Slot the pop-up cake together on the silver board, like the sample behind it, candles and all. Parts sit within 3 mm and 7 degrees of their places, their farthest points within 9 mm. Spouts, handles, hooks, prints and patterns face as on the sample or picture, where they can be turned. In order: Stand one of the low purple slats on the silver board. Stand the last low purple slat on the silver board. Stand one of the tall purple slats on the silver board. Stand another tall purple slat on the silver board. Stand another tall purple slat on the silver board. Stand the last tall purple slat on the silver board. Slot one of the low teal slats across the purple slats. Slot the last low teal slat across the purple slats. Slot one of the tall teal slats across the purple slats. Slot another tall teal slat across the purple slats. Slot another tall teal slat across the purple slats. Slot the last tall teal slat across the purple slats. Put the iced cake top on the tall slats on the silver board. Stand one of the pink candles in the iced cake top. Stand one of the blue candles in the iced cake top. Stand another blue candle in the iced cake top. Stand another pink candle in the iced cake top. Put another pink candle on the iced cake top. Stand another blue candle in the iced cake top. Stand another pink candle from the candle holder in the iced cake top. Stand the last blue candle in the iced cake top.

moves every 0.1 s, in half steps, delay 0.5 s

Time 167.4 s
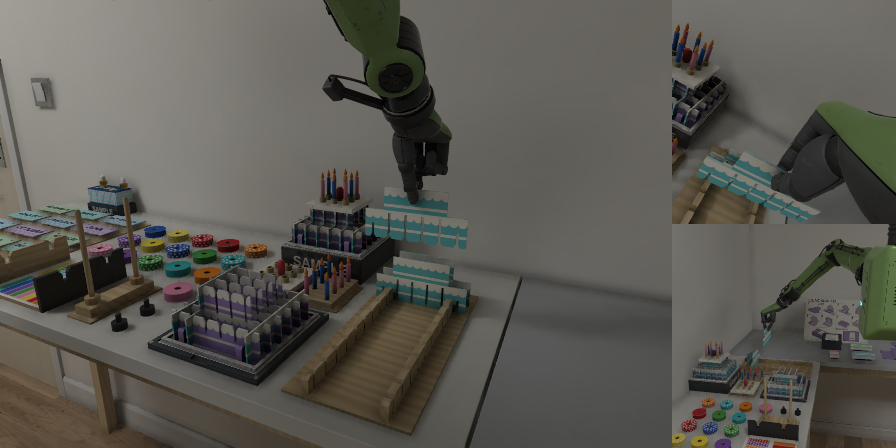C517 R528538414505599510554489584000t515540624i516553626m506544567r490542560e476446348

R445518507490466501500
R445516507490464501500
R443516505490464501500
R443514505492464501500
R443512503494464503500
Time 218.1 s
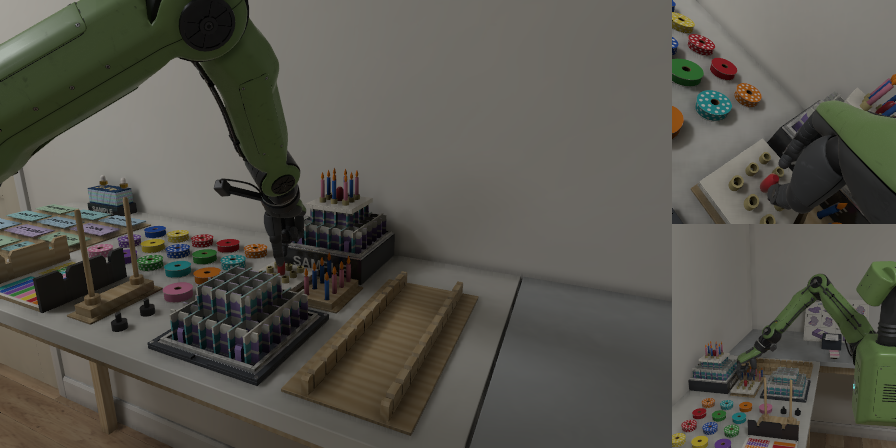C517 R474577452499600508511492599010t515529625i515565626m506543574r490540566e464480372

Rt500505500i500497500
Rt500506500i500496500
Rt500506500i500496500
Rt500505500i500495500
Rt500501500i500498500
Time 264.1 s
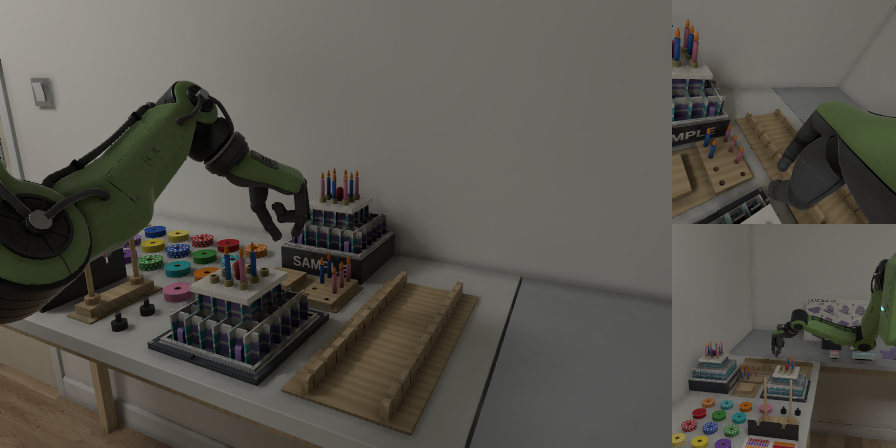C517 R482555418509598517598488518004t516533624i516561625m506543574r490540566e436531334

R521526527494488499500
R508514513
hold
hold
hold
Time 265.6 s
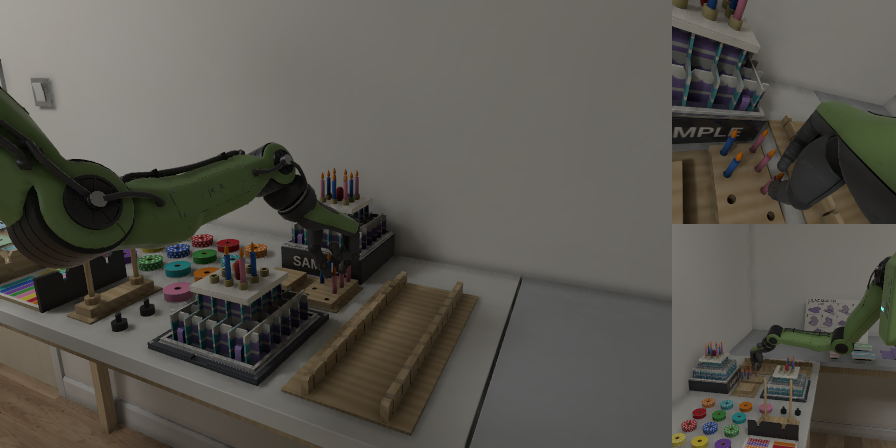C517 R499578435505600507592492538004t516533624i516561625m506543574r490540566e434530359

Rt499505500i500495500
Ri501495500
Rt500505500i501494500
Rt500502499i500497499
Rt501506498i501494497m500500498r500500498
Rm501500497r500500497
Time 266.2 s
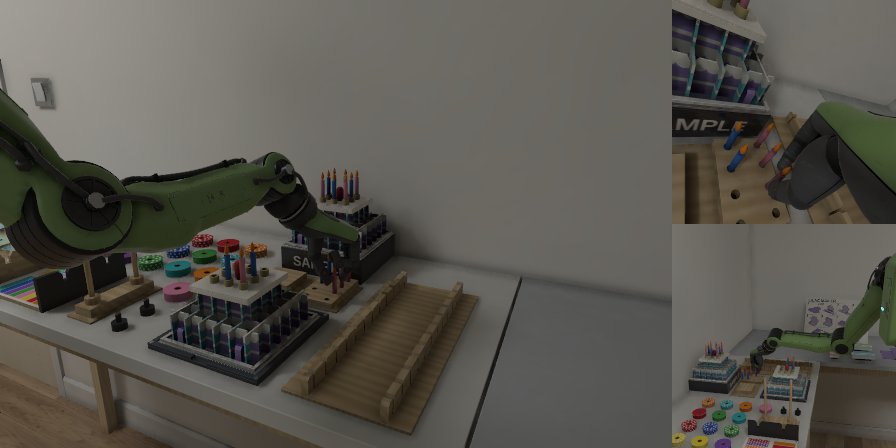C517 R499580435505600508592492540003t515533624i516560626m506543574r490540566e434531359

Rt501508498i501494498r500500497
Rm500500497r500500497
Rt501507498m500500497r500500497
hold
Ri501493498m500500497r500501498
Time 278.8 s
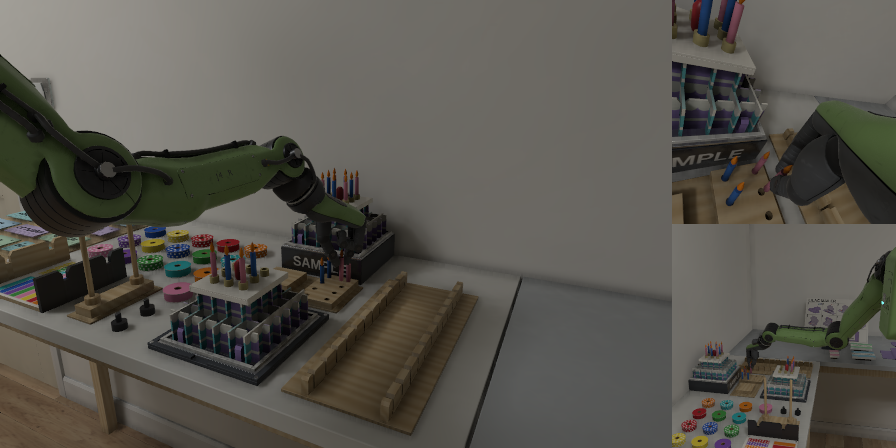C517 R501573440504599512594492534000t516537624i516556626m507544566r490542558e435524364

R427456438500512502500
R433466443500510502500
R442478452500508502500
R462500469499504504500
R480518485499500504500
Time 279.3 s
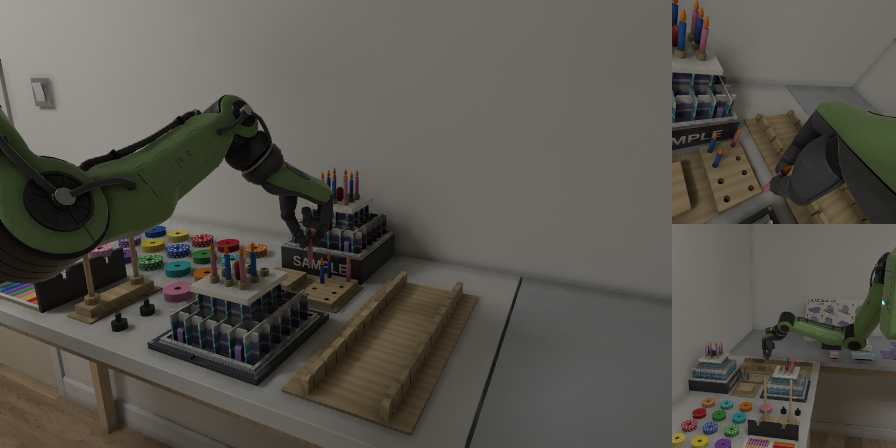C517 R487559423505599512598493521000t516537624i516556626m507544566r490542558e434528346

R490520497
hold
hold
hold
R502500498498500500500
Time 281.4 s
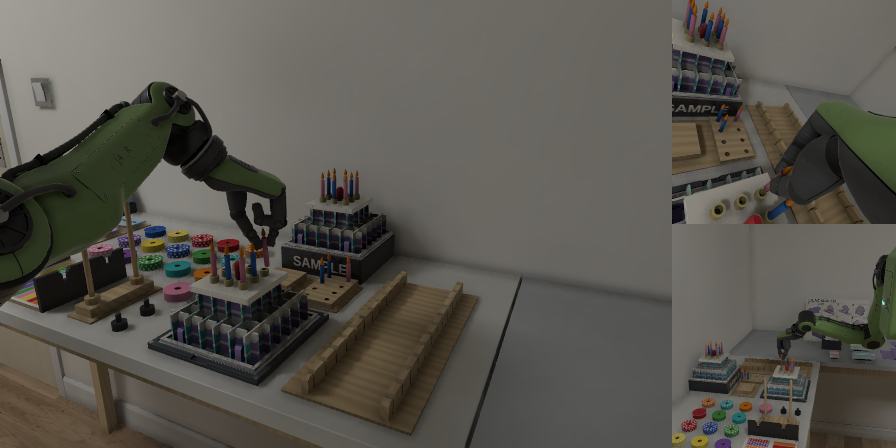C517 R473555411508599510595489531000t515537624i516556626m507544566r490542558e432528327

R500504500
R500512500e500512502
R500518500e500520502
R500514502
hold
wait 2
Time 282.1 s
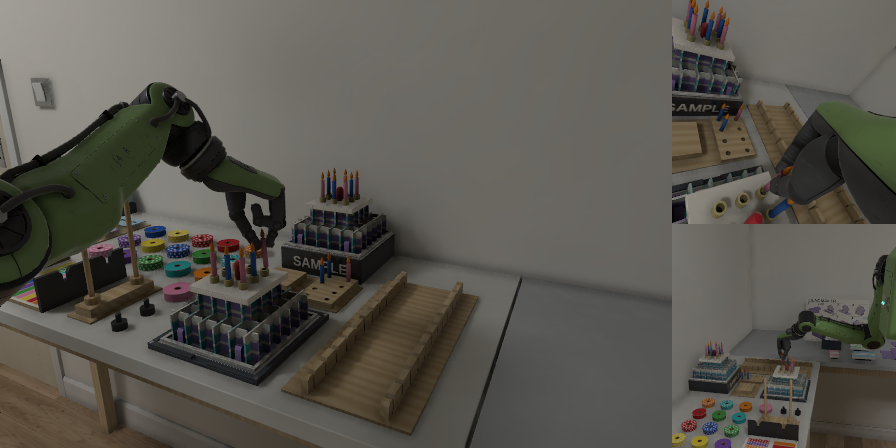C517 R472556411508599510595489531000t515537624i516556626m507544566r490542558e432528326

R500502498
R500496498
R500490500e500488500
R500488500e498486502
Rt500504499i500496499m500500501r500499501
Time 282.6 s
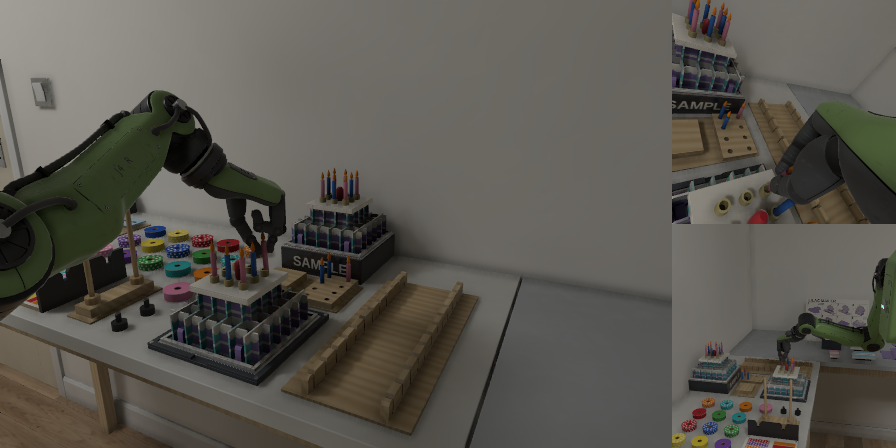C517 R472558411508599510595489531000t515538624i516555625m507544566r490542558e432530327

hold
Ri501496499
Rr500500501
hold
R500500502
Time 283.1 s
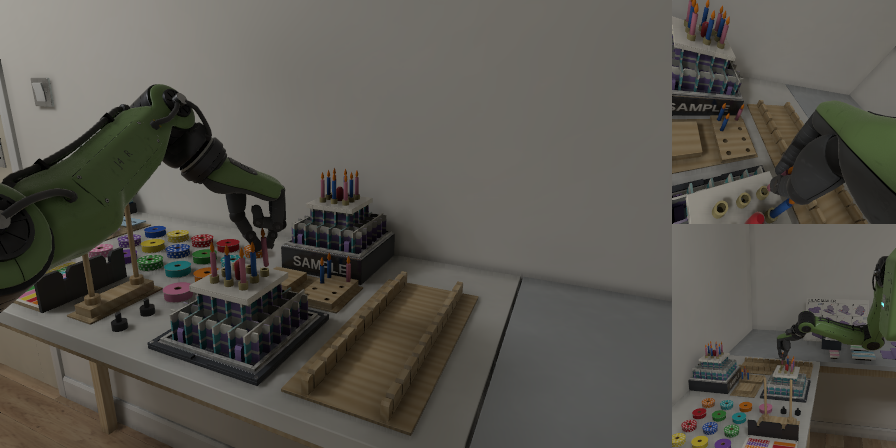C517 R472556411508599510595489531000t515537624i516555626m507544566r490542559e432529327

R499500504
R499500504
hold
hold
R500500500
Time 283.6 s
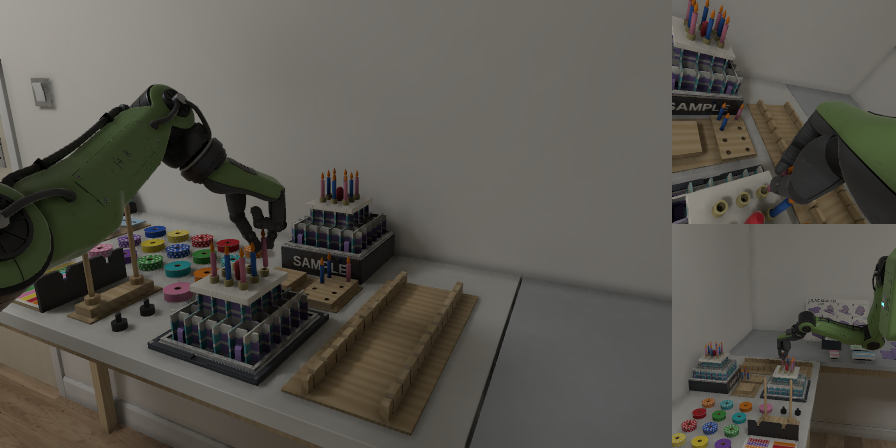C517 R472556411508599510595489531000t515537624i517555626m507544567r490541560e432528327

hold
hold
R500500502502500500500
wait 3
R500502500
R500510500e500510500
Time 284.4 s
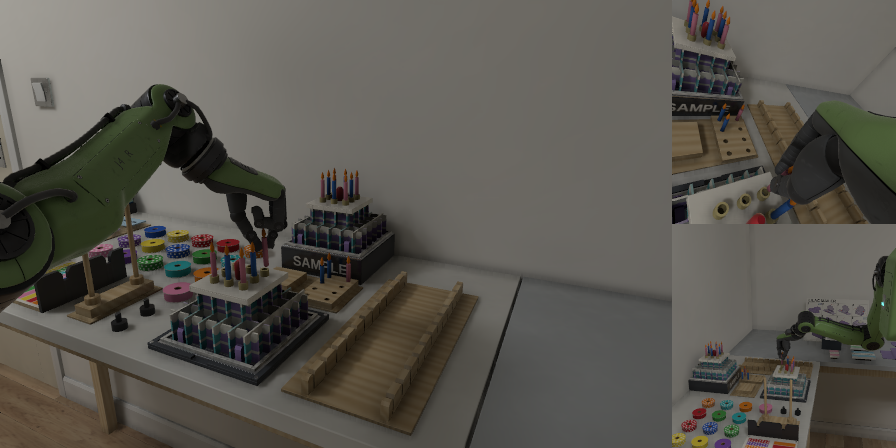C517 R472556411508599510595489531000t515537624i517555626m507544567r490541560e432529327

R500518500t501504499m500499501e500518502
R498516500e500518502
Rt500503499i500496499
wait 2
Rt499503499
hold
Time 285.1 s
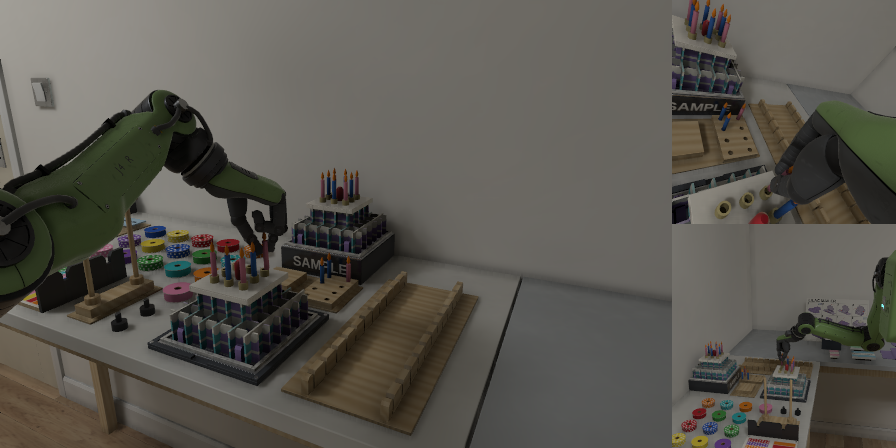C517 R472558412508599511595489531000t515539624i517554625m507544567r490541560e432530327

hold
Ri500496499
Rt499504499i501496498m500501499
R502500498i501495498r500500499
R502494500t500504499e500494500
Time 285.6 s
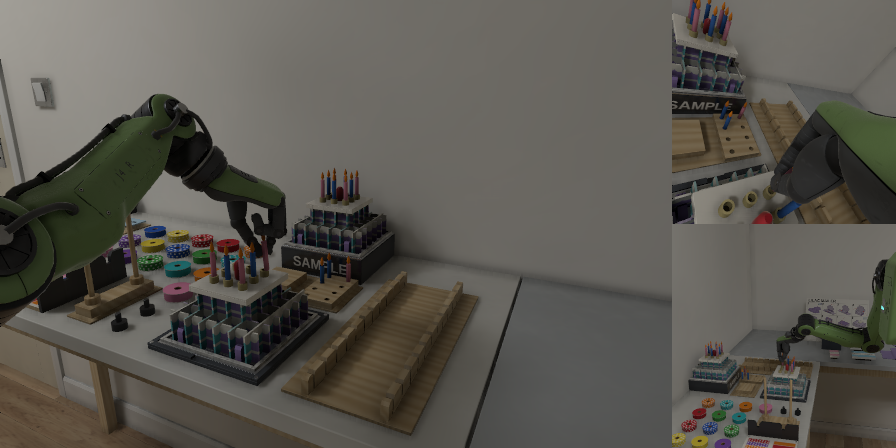C517 R472559412508599511595489531000t516540624i516553625m507543568r490541560e432531327

R500486500m500500499e500488502
R500502500e500502500
hold
hold
hold
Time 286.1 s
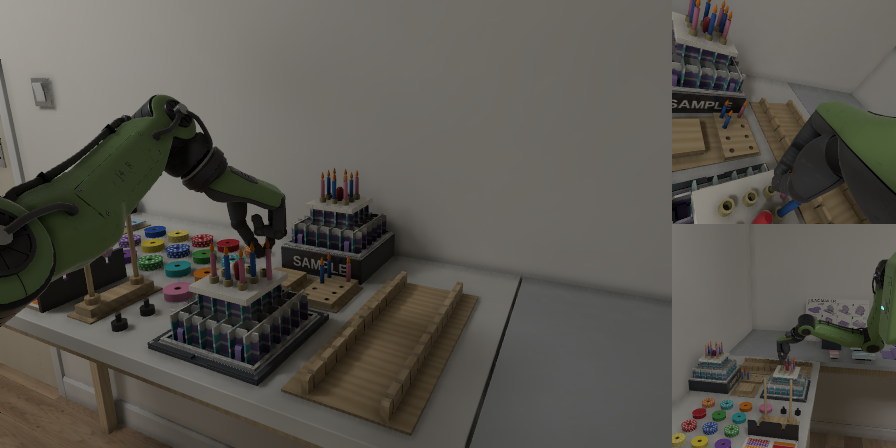C517 R472559412508599511595489530000t515541624i517551625m507544567r490541560e432531327

hold
R498498500t501503499i501497499
Rt501502499i500498499
Ri500498499m500500501r500500501
Rt501504499i500496499
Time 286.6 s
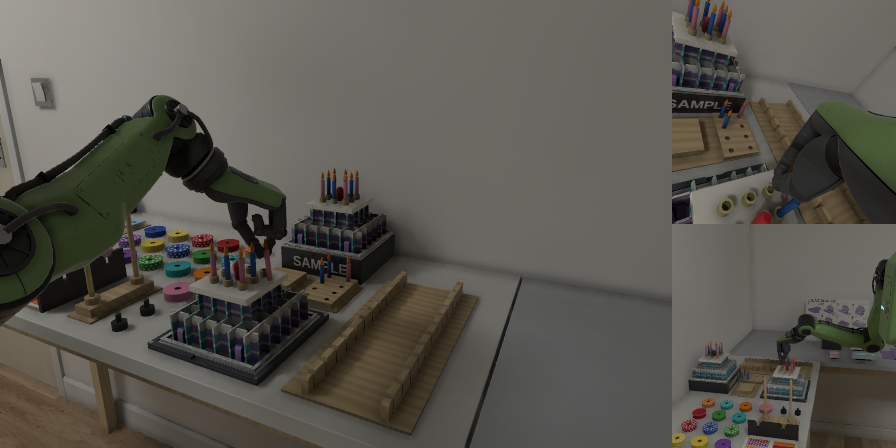C517 R472559411508599511595489530000t515541624i517551625m507544566r490541559e432531327

Rm500499500r500501500
Rm500500499
Rr500500499
hold
hold
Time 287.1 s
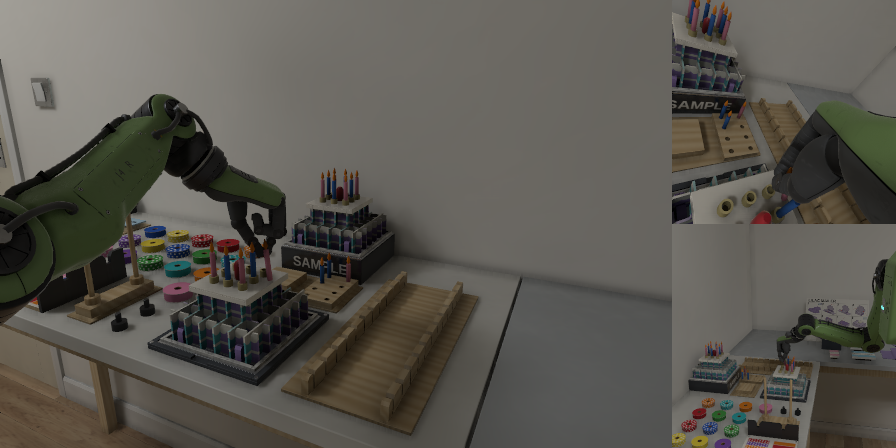C517 R472559411508599511595489531000t515540624i517551625m507544567r490541559e432531327

hold
hold
hold
hold
hold
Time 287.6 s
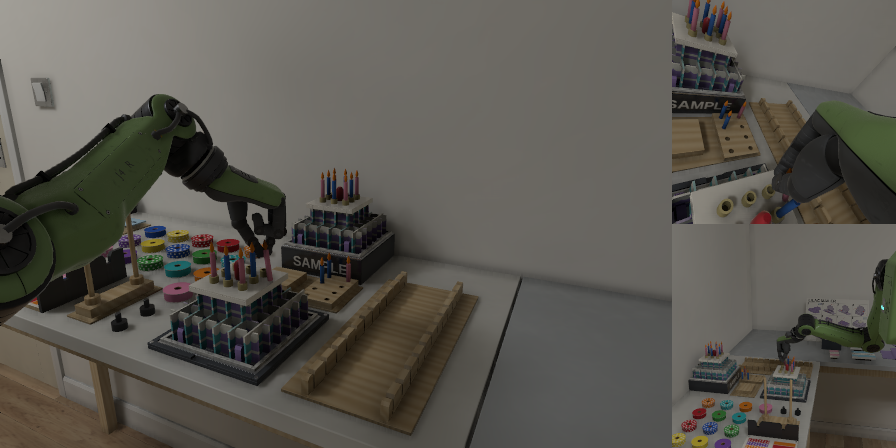C517 R472559411508599511595489531000t515540624i517551625m507544566r490542559e432531327

hold
hold
hold
hold
hold
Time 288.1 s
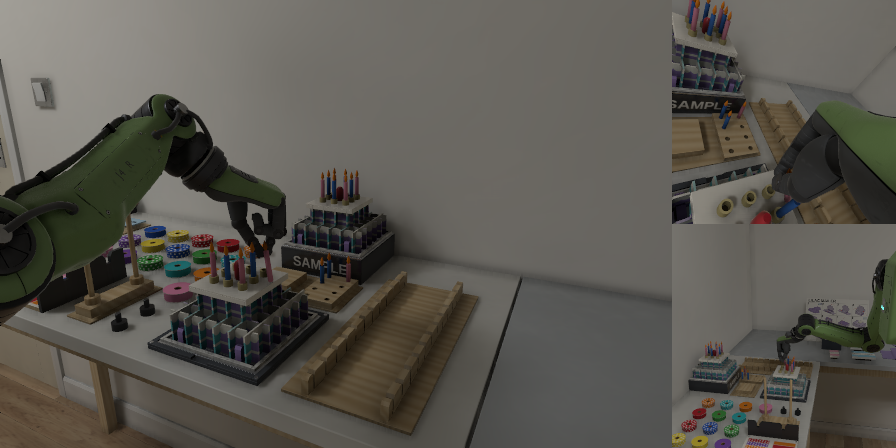C517 R472559411508599511595489531000t515540624i517551625m507544566r490542559e432531327

hold
Rt501504499
hold
hold
hold
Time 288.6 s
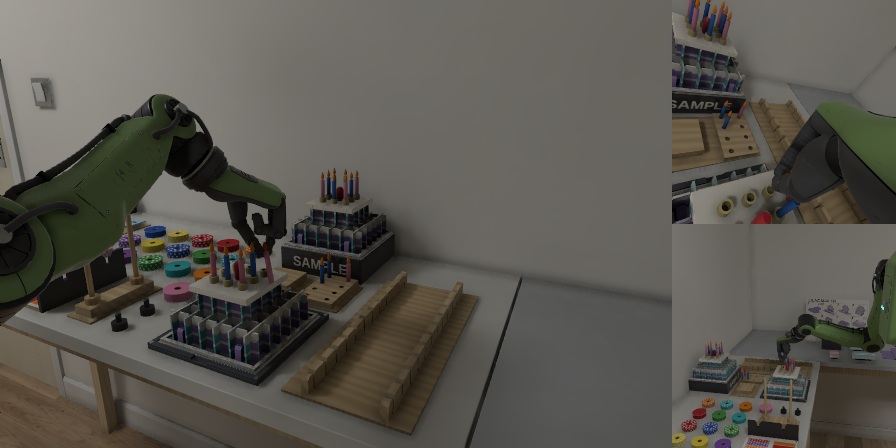C517 R472559411508599511595489531000t515540624i517551625m507544566r490542559e432531327

Ri501496499
hold
Rt501504499
hold
Ri500495498
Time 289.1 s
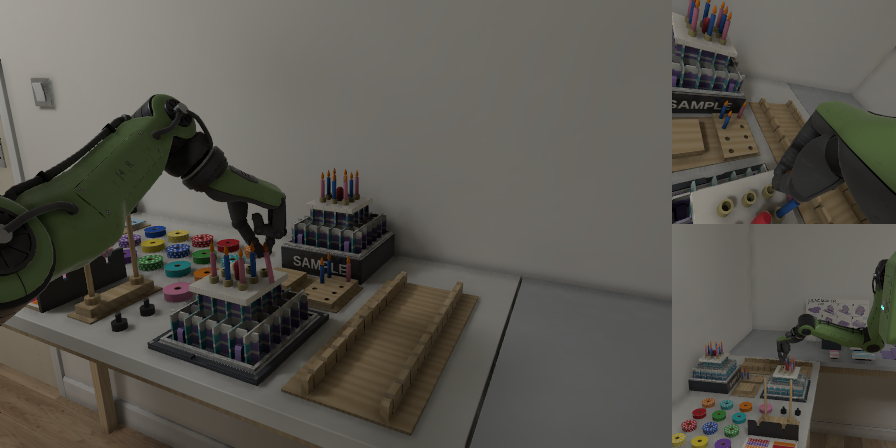C517 R472559411508599511595489531000t515541624i517551625m507544566r490542559e432531327

Rt501505498
hold
Rt501504499
hold
hold
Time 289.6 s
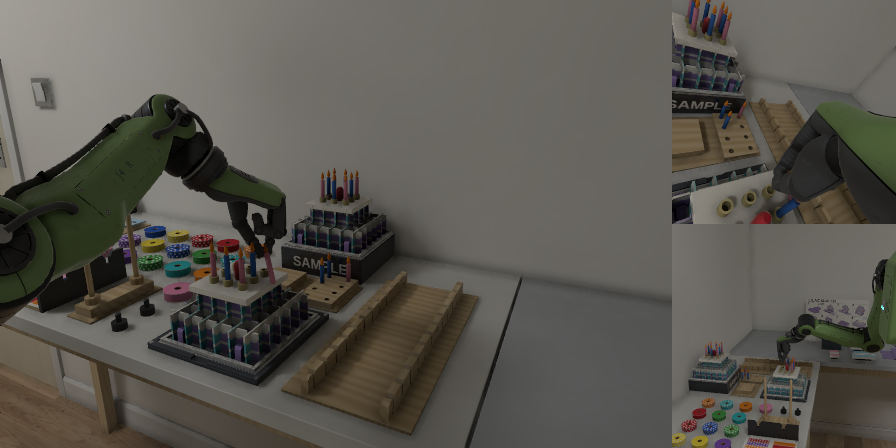C517 R472559411508599511595489531000t515540624i517552625m507544566r490542559e432531327

hold
hold
R500496500t501504499i501496499
R500478500500504498500t501502499i500498499m500500501r500500501
R501460504500506498500t501498500i500503500m500499504r500499503
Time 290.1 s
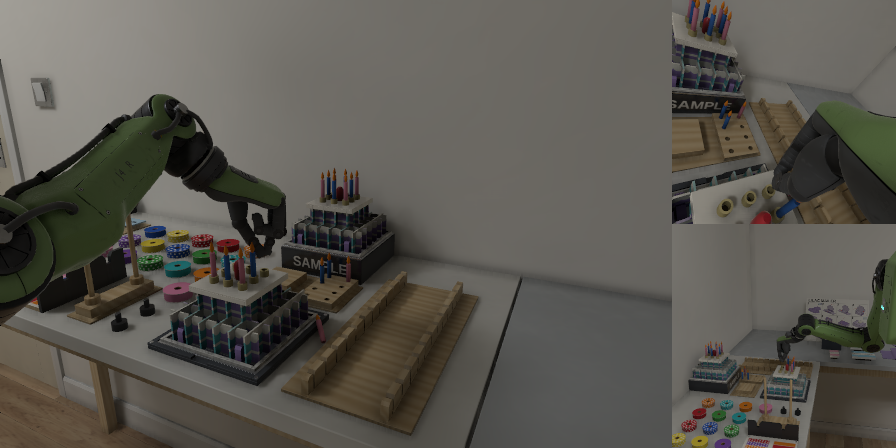C517 R472559411508599511595489531000t514541624i517551625m507544566r490542559e432531327

R519466523t501493500i499509500m500499507r500499506
R539488543t501492500i499509500m500500506
R553516561500498502500m500500502r500500504
R558538570499494504500m500500502
R557548576499490504500
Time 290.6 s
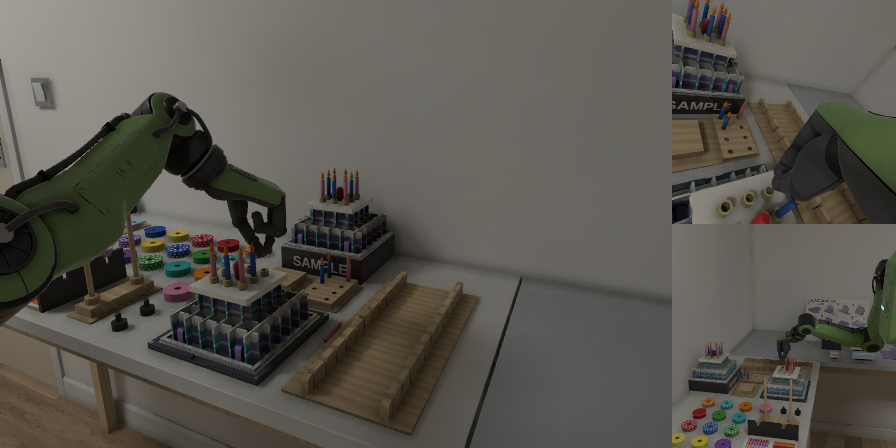C517 R472557411509599511595488530000t514540624i517552625m507544566r490542559e433531327

R551550575502488502500
R539548574504488502500
R530544566502488502500
R521536557502490502500
R515528544502492500500
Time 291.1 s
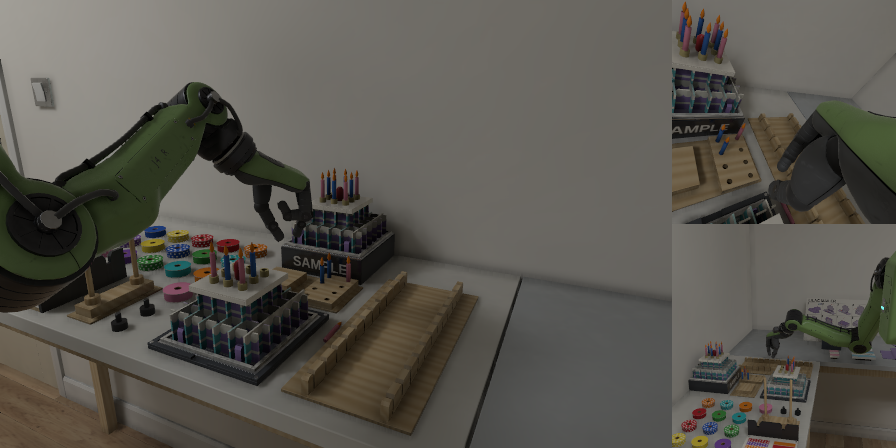C517 R482556423508599511595490530005t515532624i516561625m507543573r490541566e434532342

R507516525502494500500
hold
R498500500
hold
R500504502
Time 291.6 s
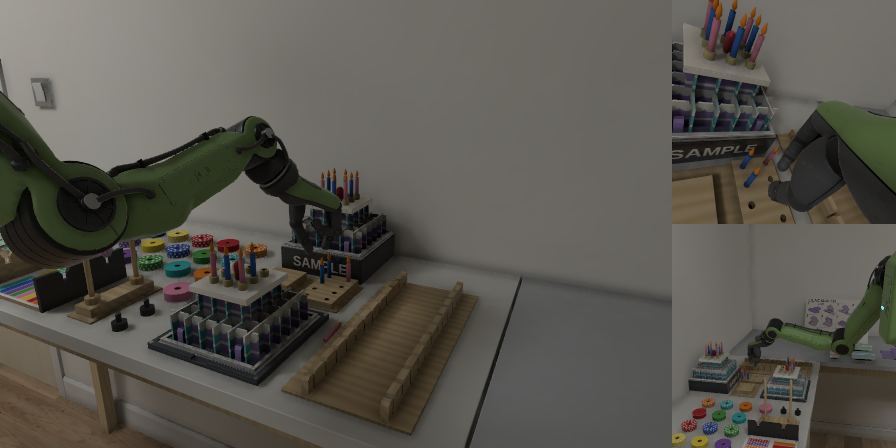C517 R491568441503599512592492539005t515532624i516561625m507543575r490541566e432531360

R503520506500498500500
R507538511500496500500
R505546509500494500500
R502542502
R500526498
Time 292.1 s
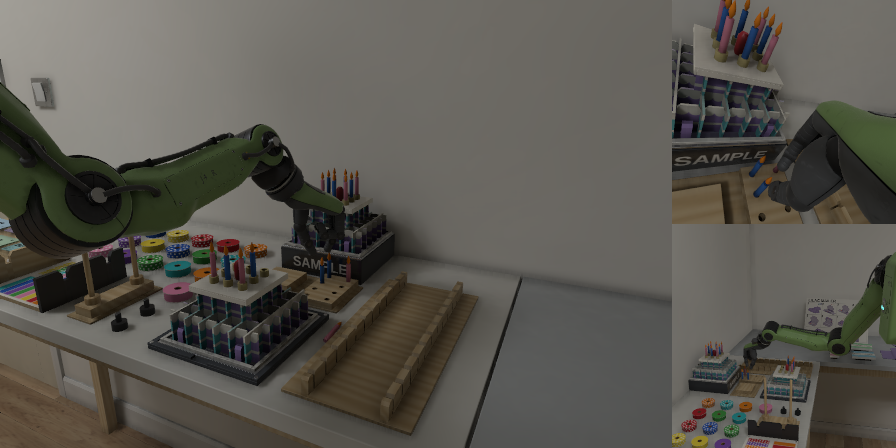C517 R492570445503599513591492541005t515532624i516561625m507543575r490541566e432530363

hold
hold
hold
Rt499504500i500496500
hold
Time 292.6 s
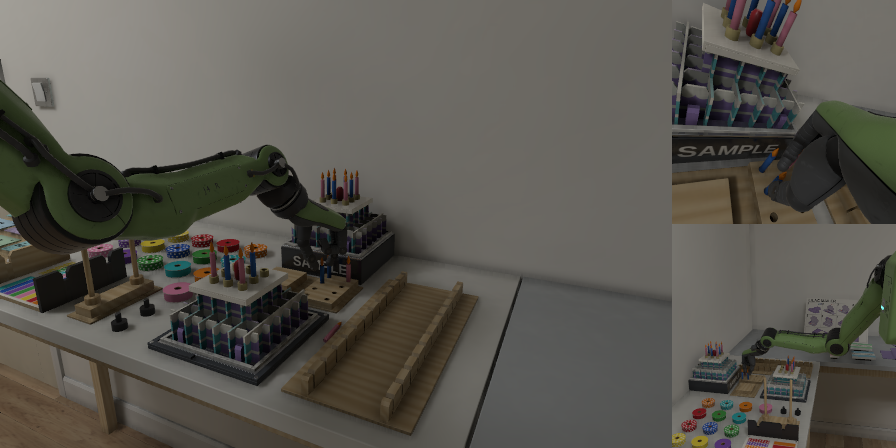C517 R493579446502599513589492544005t515532624i516561625m507543575r490541566e431530366

Rt500504500i501496500
Rt500504500i500496500
Ri500496500
Rt500501499i500498499m500500499
Rt501504498i501495498m500500497r500500498
Rt501505498r500500497
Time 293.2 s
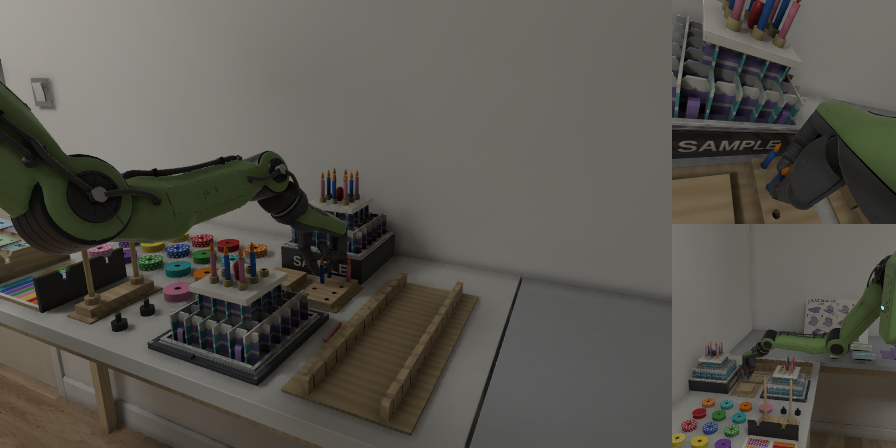C517 R493580446502599513589492544001t515535624i516558625m507543575r490541566e431530366

Rt501506499m500500497r500500497
Rm500500497r500500497
Ri501495499m500500497r500500497
Rm500500497r500500497
hold
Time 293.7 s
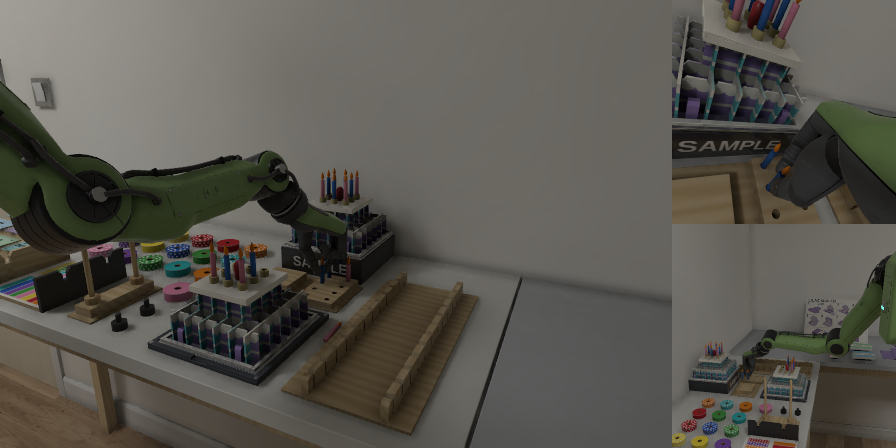C517 R493580446502599513589492544000t515536624i516556625m507543573r490541566e431530366

R500496502m500501498r500501498
R500486502e500486500
R500476500e500474500
R498476500e500472500
R498488498
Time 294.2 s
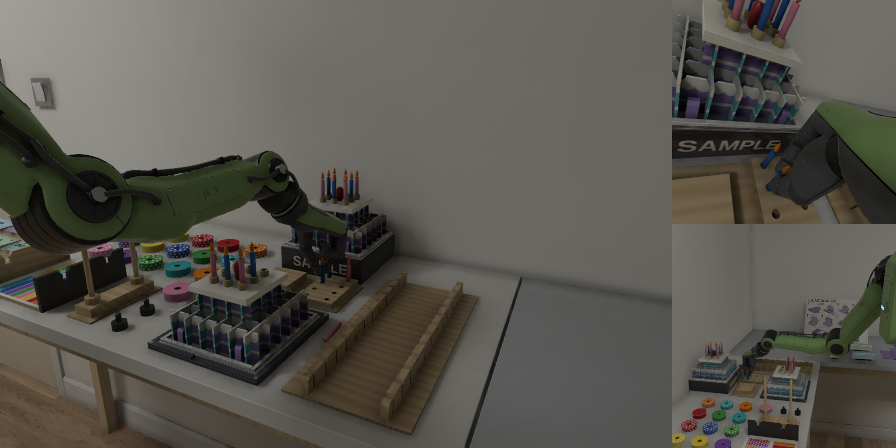C517 R493580446502599513589492544000t515537624i516556626m507544569r490541561e431530366

hold
hold
hold
hold
R494476487500502498500
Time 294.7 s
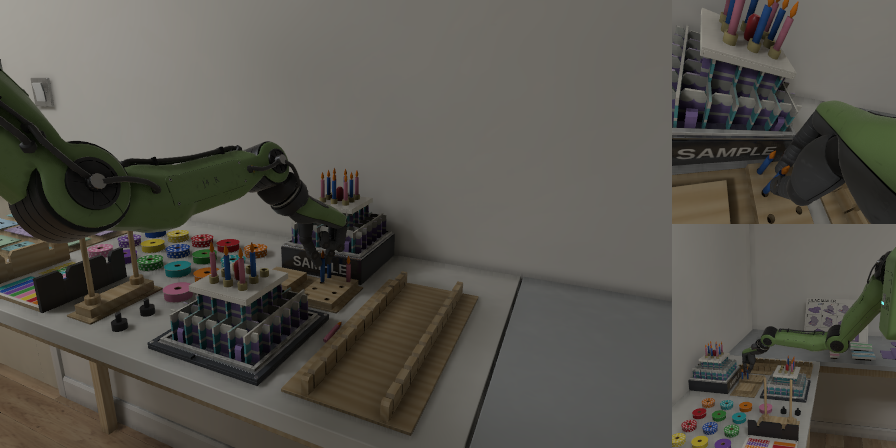C517 R493576446502599513589492544000t515537624i517556626m507545567r490542559e431526366

R488454470500506498500
R472442448500508498500
R459442430498510498500
R447444423498508498500
R439446426498506498500
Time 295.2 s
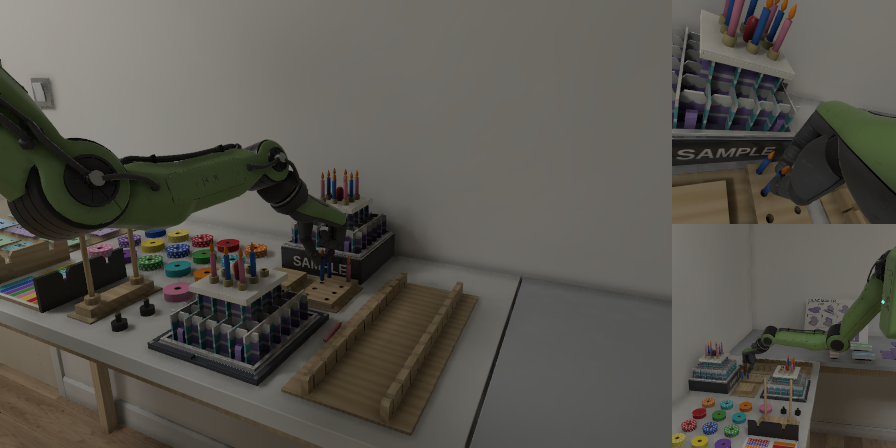C517 R493576446502599513589492544000t515537624i517556626m507545567r490542559e431526366

R432450431500506498500
R432454435
R435464441
R444476450
R462498469
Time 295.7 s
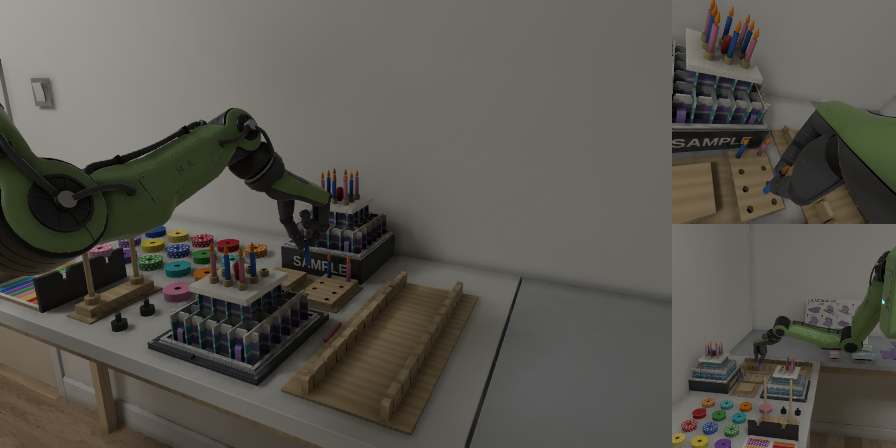C517 R485562432506599512592490538000t515537624i517556626m507545567r490542559e431529349

R480518485500498502500
R491518495500498502500
R496510499
hold
hold
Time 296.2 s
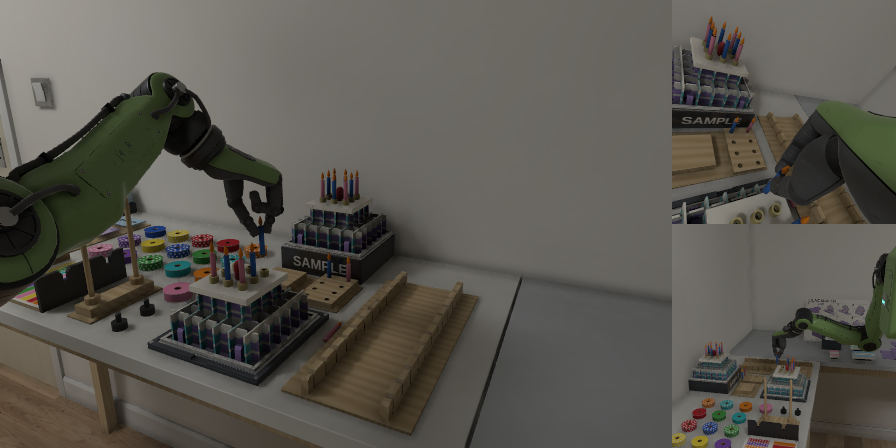C517 R469551416508599513593488536000t515537624i517556626m507545567r490542559e431529330

hold
hold
hold
R498502502
R498510502e500510502
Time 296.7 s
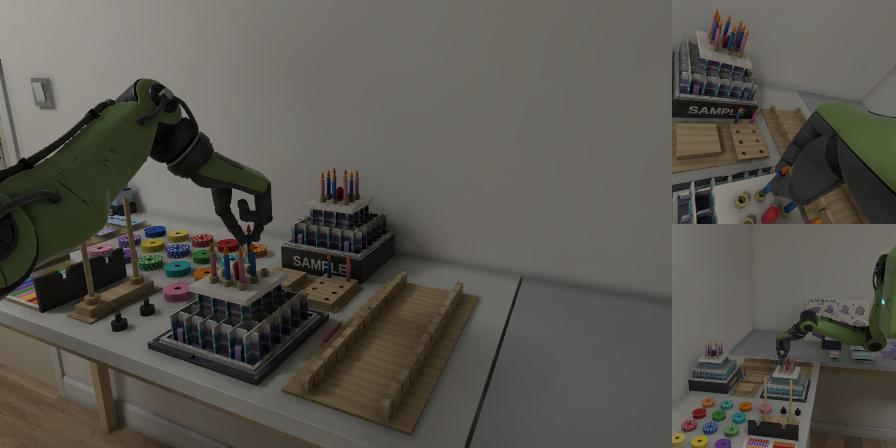C517 R467554413506599513592489537000t515537624i517556626m507545567r490542559e429529327

R500516500e498516500
R500512500e500514500
hold
hold
hold
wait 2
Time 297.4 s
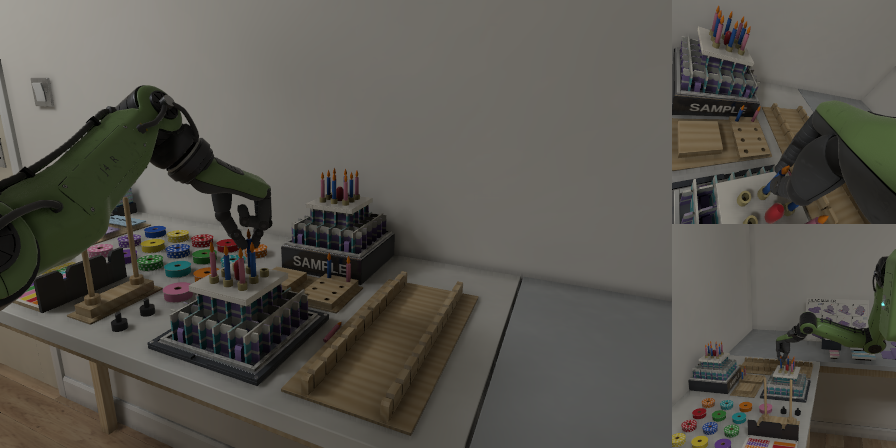C517 R466556414506599513592490537000t515537624i517556626m507545567r490542559e429531327

R500504500
R500510500e500508500
R498512500e500510500
hold
hold
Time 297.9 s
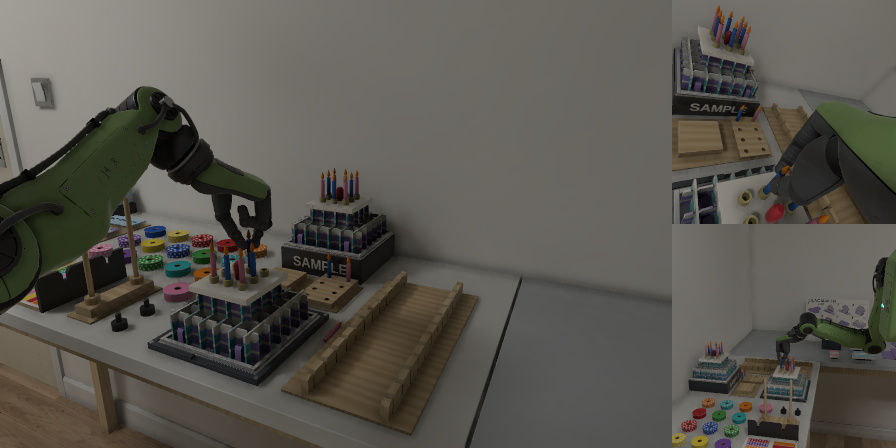C517 R466556414506599513592489537000t515537624i517556626m507545567r490542559e429532327

R500500500
hold
hold
hold
hold
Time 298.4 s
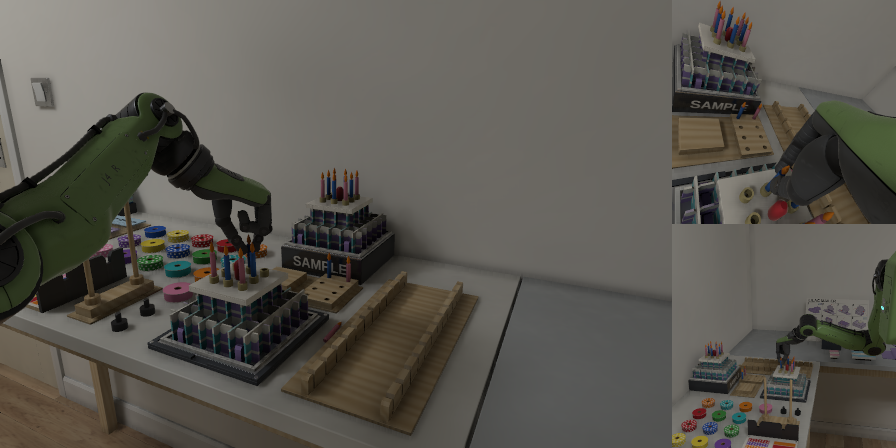C517 R466558414506599513592490537000t515537624i517556626m507545567r490542559e429533327

hold
hold
hold
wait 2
Rt500503499i500496499
Rt500501500i500499500
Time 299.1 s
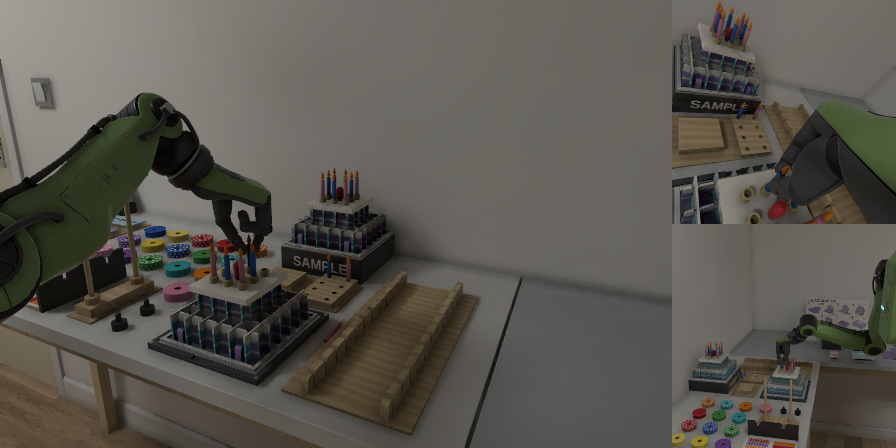C517 R466558414506599513592490537000t515537624i517556626m507545567r490542559e429533327

Rt500499500i500501500
Rt500498500i500502500
Rt500496500i500504500
Rt500496500i500504500
Rt500498500m500500502r500499502
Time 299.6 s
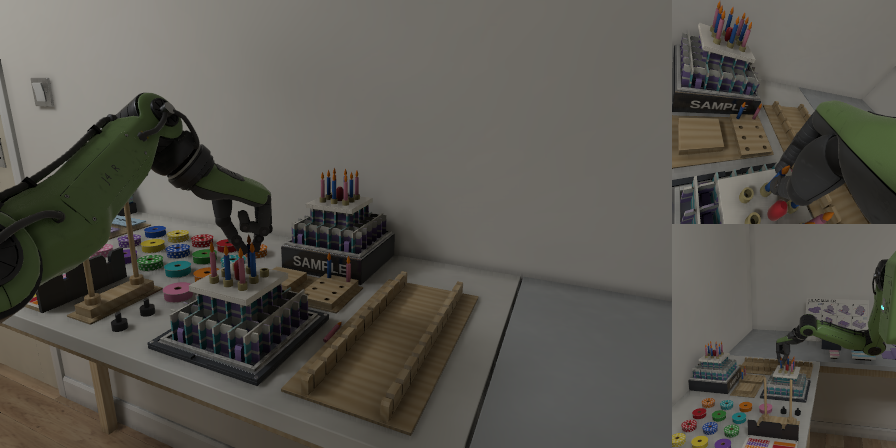C517 R466558414506599513592490537000t515537624i516556626m507545567r490542559e429533327

Ri499502500r500499505
Rm500500502r500499505
Rm500500502r500500504
R500492500r500500503
R500472500500504498500m499500502
R503452504500506498500m499500502
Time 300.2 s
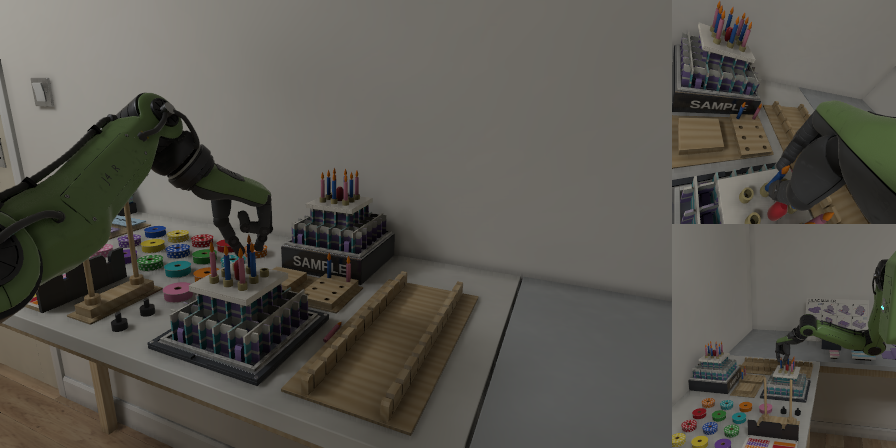C517 R466558414506599513592490537006t515532624i516561626m507545568r490541560e429533327

R518446516500508498500m500500502
R536458531500510498500m500500502
R560494548502508500500
R577526560504506502500m500500501
R583542563506506503500m500499501
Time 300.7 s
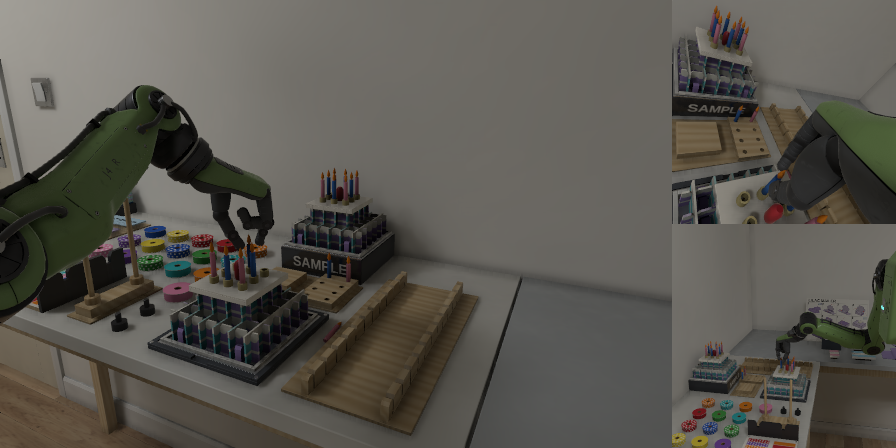C517 R467554414507599513593489535006t515532624i515562626m506544571r490541566e430533328

R583546561508504503500
R581550561508504503500
R577552558508502503500
R570552555508502503500
R558550550507502505500
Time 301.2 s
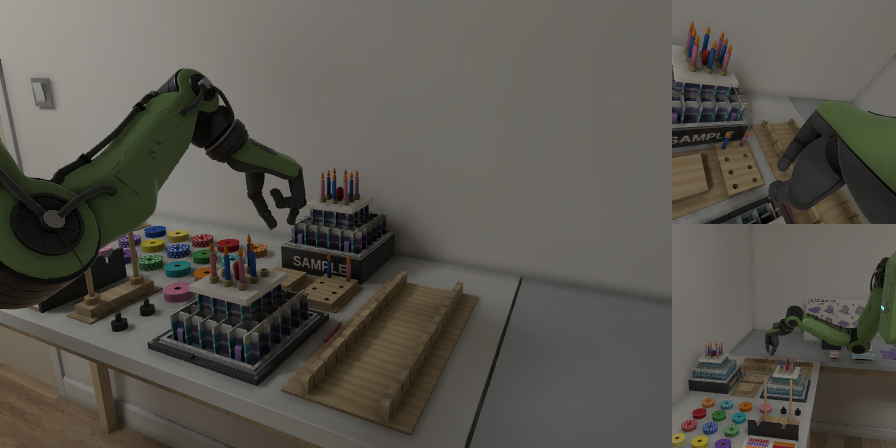C517 R480552425508599514595489528006t515532624i515562626m506544573r490541566e434532341

R545544542
R530534530506500503500
R516518514
hold
hold
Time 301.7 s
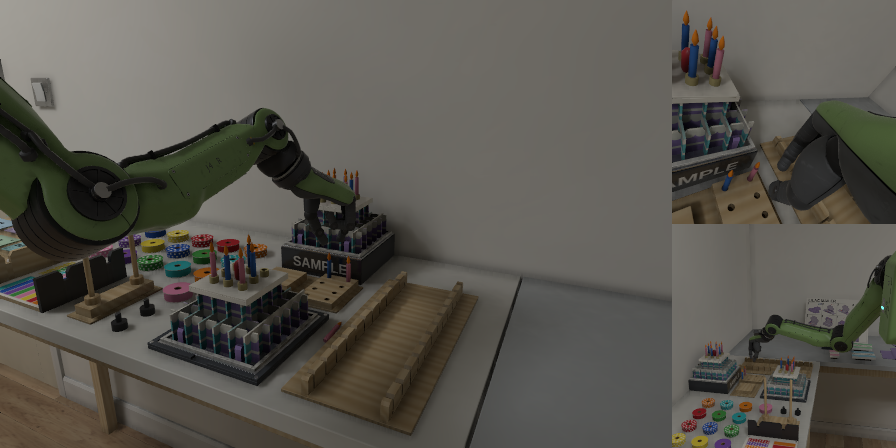C517 R499565441504598519596491525005t515532624i515562626m506543574r490541566e436529359

hold
hold
R503520506500496500500
R507540511500494500500
R505548509500494500500
